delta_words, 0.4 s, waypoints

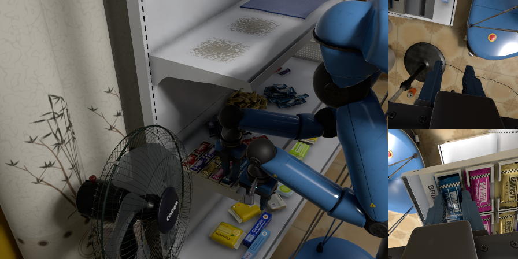R 78 923 1058, 0 100 0, -82 0 57, 27. L 141 881 879, 2 98 20, 82 10 -56, 33. Base. Camera 1669, -3 57 82, 100 5 0

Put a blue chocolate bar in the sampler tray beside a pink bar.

R right 1 down 10 near 1 tipaway 0 close 10 L right 0 B500500500
